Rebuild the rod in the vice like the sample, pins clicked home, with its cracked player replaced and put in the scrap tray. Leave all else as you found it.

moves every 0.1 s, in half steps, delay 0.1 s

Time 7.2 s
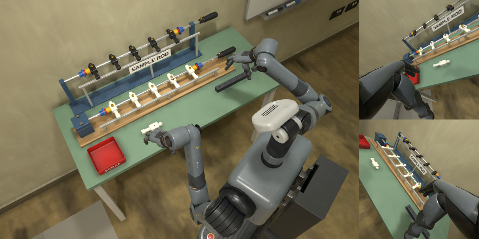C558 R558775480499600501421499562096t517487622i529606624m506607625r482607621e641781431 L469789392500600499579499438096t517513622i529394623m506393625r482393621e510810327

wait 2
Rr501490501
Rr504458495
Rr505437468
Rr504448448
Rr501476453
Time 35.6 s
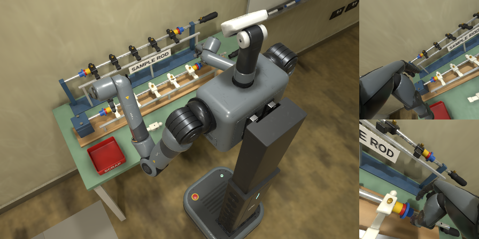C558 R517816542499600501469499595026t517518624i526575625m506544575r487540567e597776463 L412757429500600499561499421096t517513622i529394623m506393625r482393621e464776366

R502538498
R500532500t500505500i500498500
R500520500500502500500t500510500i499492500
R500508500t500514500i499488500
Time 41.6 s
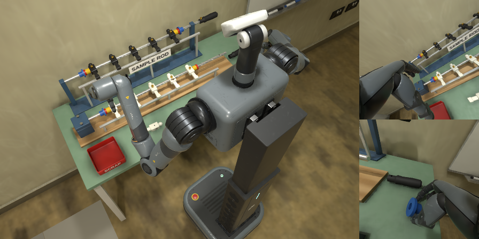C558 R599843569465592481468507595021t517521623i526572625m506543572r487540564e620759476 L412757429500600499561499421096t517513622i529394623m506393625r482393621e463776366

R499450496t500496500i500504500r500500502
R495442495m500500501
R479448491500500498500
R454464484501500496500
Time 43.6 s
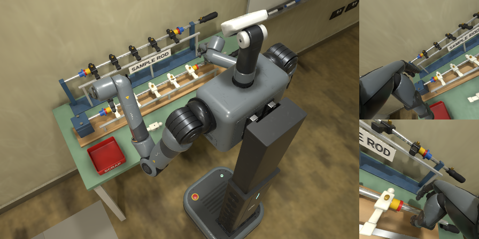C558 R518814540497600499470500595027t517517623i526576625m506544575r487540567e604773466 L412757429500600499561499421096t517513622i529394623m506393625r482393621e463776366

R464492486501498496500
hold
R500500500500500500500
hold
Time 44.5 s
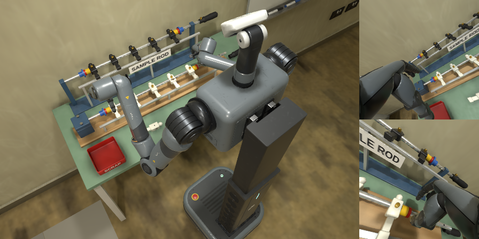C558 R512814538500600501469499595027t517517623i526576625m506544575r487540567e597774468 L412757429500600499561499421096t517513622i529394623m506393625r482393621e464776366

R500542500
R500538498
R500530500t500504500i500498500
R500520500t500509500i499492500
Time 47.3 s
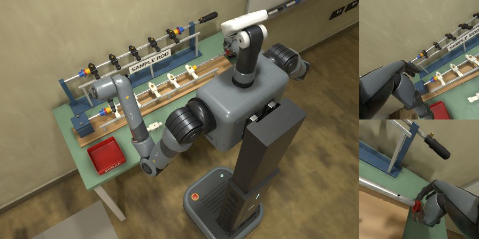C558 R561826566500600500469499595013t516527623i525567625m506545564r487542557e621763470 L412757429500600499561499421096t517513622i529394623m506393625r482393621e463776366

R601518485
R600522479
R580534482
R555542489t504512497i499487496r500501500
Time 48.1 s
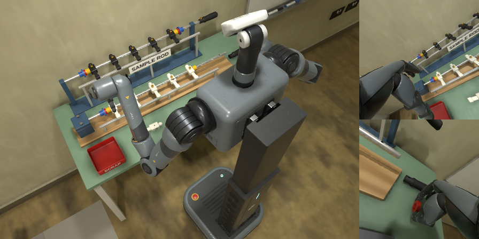C558 R587841562499600500469499595013t517526623i525567625m506545564r486543557e631759462 L412757429500600499561499421096t517513622i529394623m506393625r482393621e464776366

hold
hold
hold
hold
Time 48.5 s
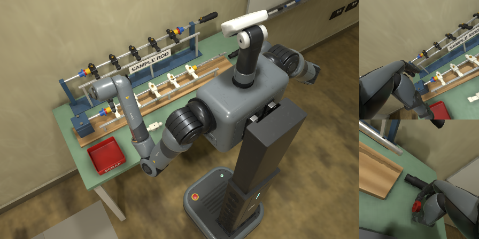C558 R587843562499600501469499595013t517526623i525567625m506545564r486543557e629761462 L412757428500600499561499421096t517513622i529394623m506393625r482393621e464776366

Rt501506499i499494499
Rt500501500i500500501
Rt500499500i500501500
Rt500498500i500501500
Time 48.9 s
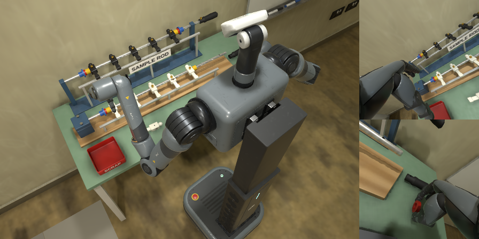C558 R587843562499600501469499595015t517526623i525568625m506545564r486543557e629761462 L412757428500600499561499421096t517513622i529394623m506393625r482393621e464776366

Rt500498500i500501499
R500502500t500497500i500502500
Rt500497500i500503500
Rt500497500m500499502r500499502
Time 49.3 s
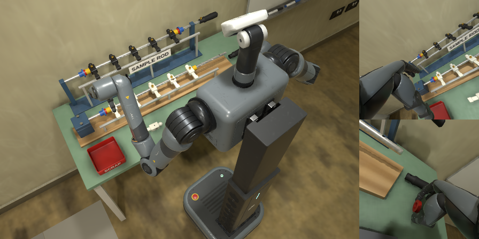C558 R588844562500600501469499595018t517523623i526570625m506545564r486543557e629761462 L412757429500600499561499421096t517513622i529394623m506393625r482393621e464776366

Ri500502500m500500506r500499505
Rt500498500m500500506r500499505
R500486500i500501500m500500506r500499505
R500462500m500500505r500499505
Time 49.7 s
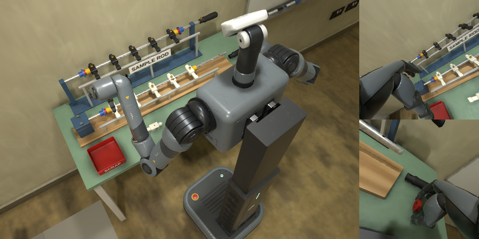C558 R587843561500600501469499595022t516520623i526572625m506545569r487542561e629761462 L412757429500600499561499421096t517513622i529394623m506393625r482393621e464776366

R489440495t500497500i500503500m500499505r500499504
R468426488r500499503
R441428481i500502500
R418436476
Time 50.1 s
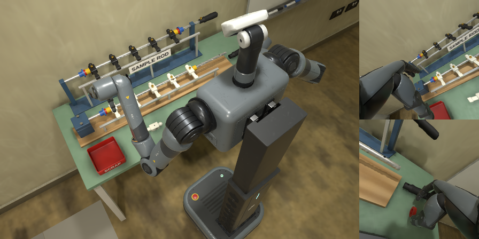C558 R583830560500600501469499595025t516518623i526575625m506543575r487540566e633757461 L412757429500600499561499421096t517513622i529394623m506393625r482393621e464776366

R405450470
R399460469e475518511
R395468469
R395478469
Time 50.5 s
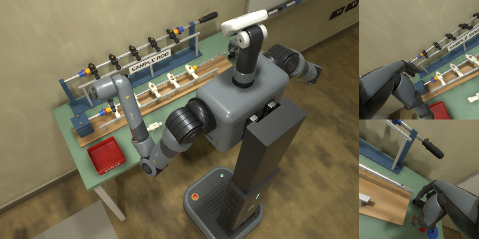C558 R562820553500600501469499595026t516517623i526575625m506543575r487540567e630760461 L412757429500600499561499421096t517513622i529394623m506393625r482393621e464776366

R393484465
R393486465
R391486466
R393488465
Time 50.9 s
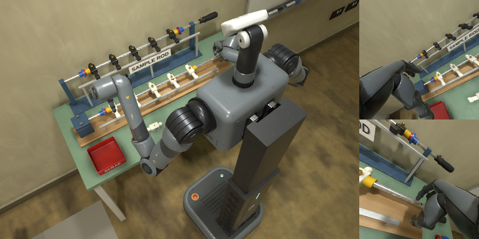C558 R539816546500600501469499595026t516517623i526575625m506543575r487540567e620767464 L412757429500600499561499421096t517513622i529394623m506393625r482393621e464776366

R395488467500500500500e432522521
R397488467e430518521
R410488471e436514516
R431492479e449510511
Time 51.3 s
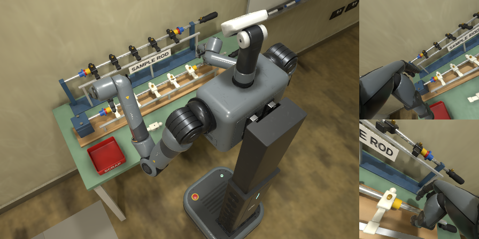C558 R517814539500600501470499595026t516517623i526575625m506543575r487540567e605772468 L412757429500600499561499421096t517513622i529394623m506393625r482393621e463776366

R458496487e469504506
R483498492
hold
R502500500
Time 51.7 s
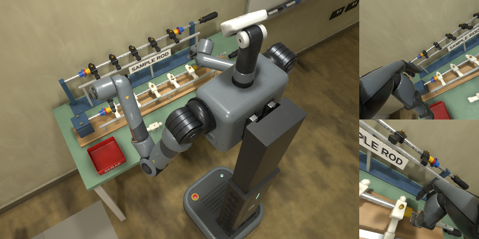C558 R509813536500600501470499595026t516517623i526575625m506543575r487540567e597773470 L412757429500600499561499421096t517513622i529394623m506393625r482393621e464776366

hold
hold
R500516500
R500534500
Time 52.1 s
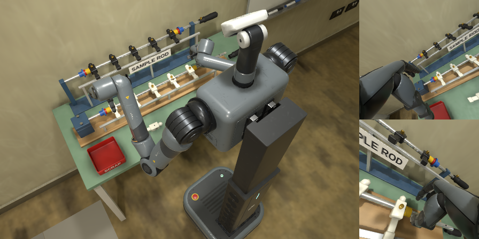C558 R509813537500600501470499595026t516517623i526575625m506543575r487540567e597773470 L412757429500600499561499421096t517513622i529394623m506393625r482393621e464776366

R502544500
R502544500
R500538500
R498530500t501503500i500497500
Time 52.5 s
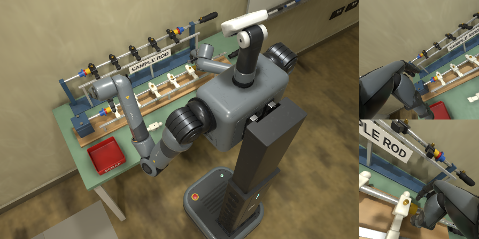C558 R509822537500600500470500595026t516517623i526575625m506543575r487540567e596774468 L412757429500600499561499421096t517513622i529394623m506393625r482393621e464776366

R500518498t500509500i499491500
R500508498t500512500i499488500
R500502500t500511500i499488500
Rt500508500i499494500
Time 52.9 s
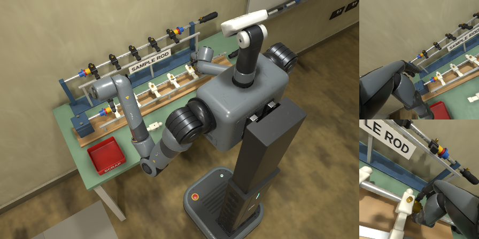C558 R509826536500600501470499595012t516526623i525566625m506543575r487540567e596775467 L412757429500600499561499421096t517513622i529394623m506393625r482393621e464776366

Rt501501499i500496498
Rt501508498i499489496m500500498r500500498
Rt502515495i498483493m500500497r500500497
Rt502517495i499483494
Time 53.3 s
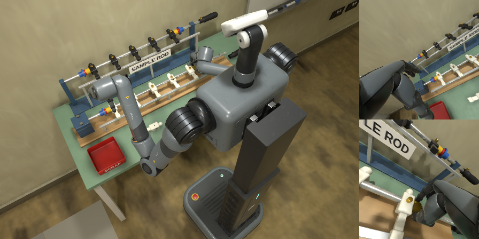C558 R509826537500600501470499595011t516527623i525564625m506544574r487540566e596775467 L412757429500600499561499421096t517513622i529394623m506393625r482393621e464776366

Rt503518495i499482494m500500497r500500497
Rm500500497r500500497
R504500501m500500497
R520500512m500500497r500500497
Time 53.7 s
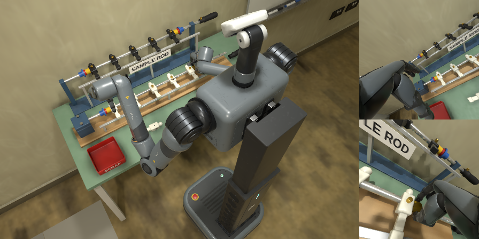C558 R509826537500600501470499595009t515528623i525564625m506544570r487540562e596775467 L412757429500600499561499421096t517513622i529394623m506393625r482393621e464776366

R541500523
R561500534m500500497r500501497
R576500543e551482507
R578500544m500500497r500501498e554478509
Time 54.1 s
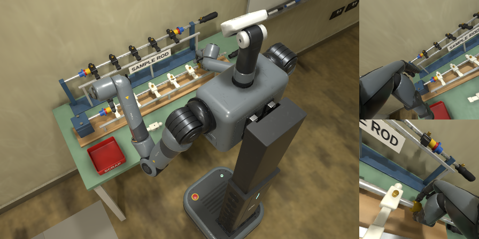C558 R519826543500600501470499595010t515528623i525564625m506544567r487541559e601774468 L412757429500600499561499421096t517513622i529394623m506393625r482393621e464776366

R578500544
R581500546
R581500546i498481493m500501499r500501499
R580500544
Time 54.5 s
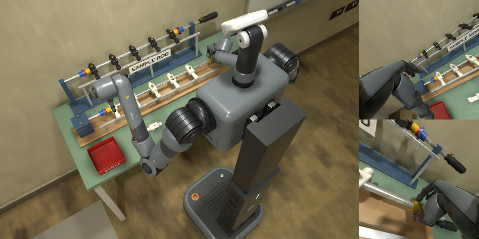C558 R536826553500600501470499595010t515528623i525564625m506544564r487541557e611769469 L412757429500600499561499421096t517513622i529394623m506393625r482393621e463776366

R580500544
R581500546
R580502544
R575504537e529472508
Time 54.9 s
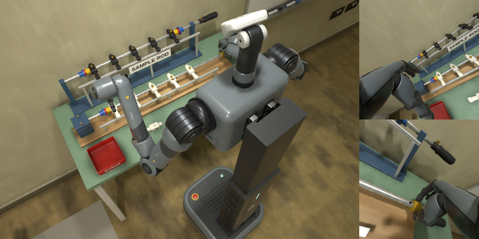C558 R553825563499600501469499595010t516528623i525564625m506545564r486542556e619764471 L412757429500600499561499421096t517513622i529394623m506393625r482393621e463776366

R572510525e531476502
R572528495e532488482
R564542468e533498461
R562548452e532500453
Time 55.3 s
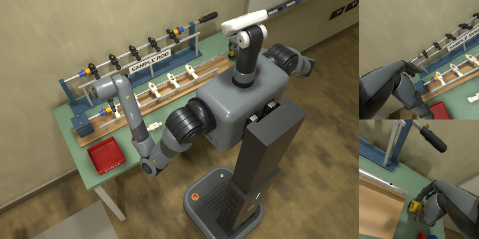C558 R568830565500600500469499595010t515528623i525564625m506545564r486542556e625759470 L412757429500600499561499421096t517513622i529394623m506393625r482393621e463776366

R552548453e525502456
R536546467
R516542486
R505534495t505517495
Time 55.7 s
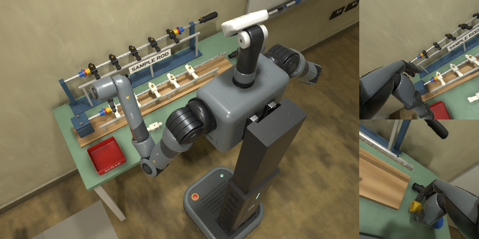C558 R578840557499600501469499595010t515528623i525564625m506545564r486542556e630760462 L412757428500600499561499421096t517513622i529394623m506393625r482393621e464776366

R498522500
R498512500
hold
hold
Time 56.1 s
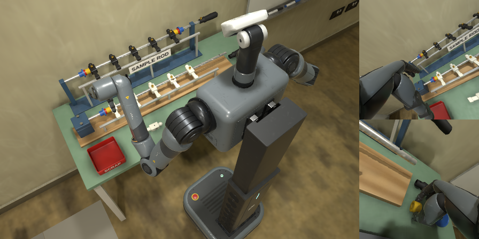C558 R578843557500600501469499595010t515527623i525563625m506545564r486542556e628762461 L412757429500600499561499421096t517513622i529394623m506393625r482393621e464776366

hold
R500502502
hold
hold
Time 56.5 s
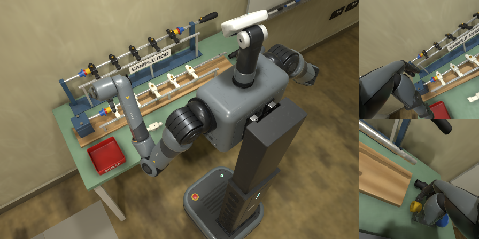C558 R578843557500600501469499595010t515527623i525563625m506545564r486542556e628762461 L412757429500600499561499421096t517513622i529394623m506393625r482393621e464776366

R500502500
Rt505515496i499485495
Rt502506499i499494498
Rt500499500i500501500
hold
Rt500499500i500502500
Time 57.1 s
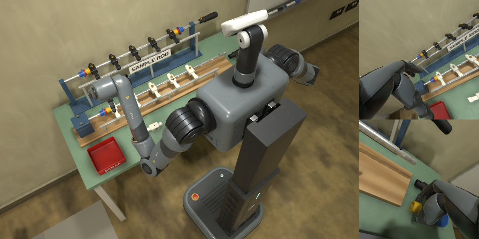C558 R578843557500600501469499595013t515525623i525564625m506545564r486542556e628762461 L412757429500600499561499421096t517513622i529394623m506393625r482393621e464776366

Rt500498500i500502500
Rt500496500i500505500m500500501r500500501
Rt501494500i501507500m500499505r500499505
Rt501496500m500500506
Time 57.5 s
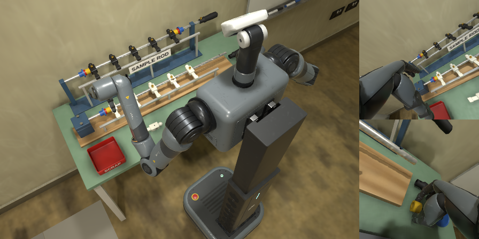C558 R578844557500600501469499595017t515523623i525568625m506545564r487542557e628762461 L412757429500600499561499421096t517513622i529394623m506393625r482393621e464776366

Rt501499500i500503500m500500506r500499505
R500498500m500500506r500499505
R500490500m500500505r500499505
R500478498
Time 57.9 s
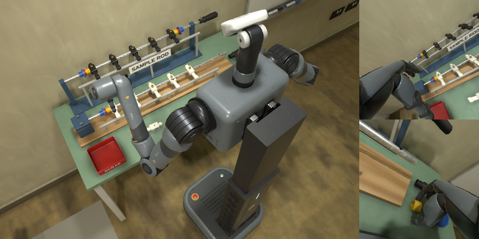C558 R578843557500600501469499595021t516520623i526572625m506544572r487541564e628762461 L412757429500600499561499421096t517513622i529394623m506393625r482393621e464776366

R502462498
R502452498m500500501
R500454500
R500468498
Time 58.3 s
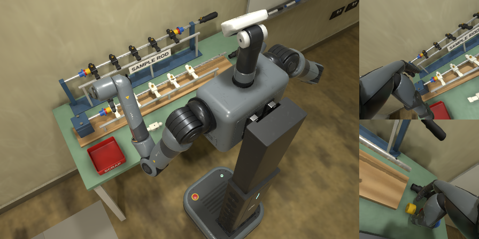C558 R578835557500600501469499595021t516521623i526572625m506544575r487540566e632759461 L412757429500600499561499421096t517513622i529394623m506393625r482393621e464776366

R500482500
hold
R500500500
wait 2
Rt500498501i500503501m500500502
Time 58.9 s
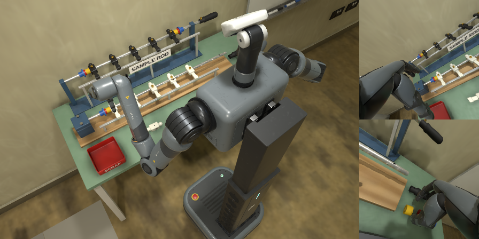C558 R578832556500600501469499595021t516521623i526572625m506544575r487540566e634757461 L412757429500600499561499421096t517513622i529394623m506393625r482393621e464776366

Rt500489502i501513502m500503517
Rt500477501i502525501m500518538
Rt501472498i503527498m500551545
Rt501477497m500555532
Ri501510497m500544511
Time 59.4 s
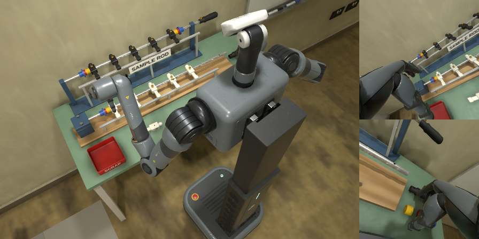C558 R578832556500600501469499595062t516500625i528596626m506561613r487540566e634757461 L412757429500600499561499421096t517513622i529394623m506393625r482393621e464776366

Rm500522500
Rm500509499
hold
R498494500t500510502i500496501m500495500
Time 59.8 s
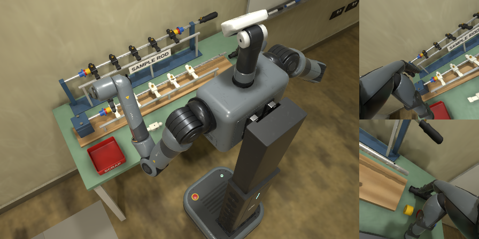C558 R578832556500600501469499595096t517487622i529606624m506606624r487540566e634757461 L412757429500600499561499421096t517513622i529394623m506393625r482393621e464776366

R494476499500496500500t500515502i499490501m500489500
R483460494500490500500t500516501i499489501m500488500
R466452488500478500500t500512500i499488500m500488500
R452456484502466502500t500510500i499489500m500488500
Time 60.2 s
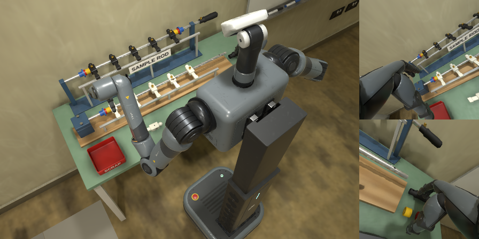C558 R576827556500600501466499594080t517501624i528596625m506597624r487540566e636754462 L412757429500600499561499421096t517513622i529394623m506393625r482393621e464776366

R445466483502462502500t500512500i499489500m500488500
R445476483500462502500t500515500i499488500m500488500
R445484483500462502500t500513500i499488500m500488500
R445492483500462502500t500509500i499488500m500488500
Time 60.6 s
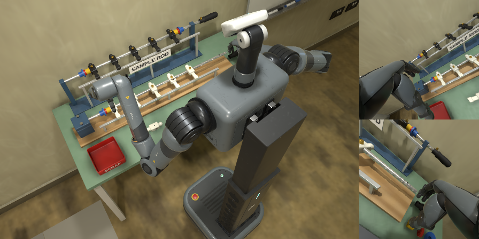C558 R565819552499600502442498582051t517515624i527583625m506583625r487540566e638746468 L412757429500600499561499421096t517513622i529394623m506393625r482393621e464776366

R445496483500462502500t500508500i499488500m500488500
R445496483500462502500t500505500
R445496481498462502500t500504499i500497499m500498499
R443494481498462502500t500501500i500497500m500498500
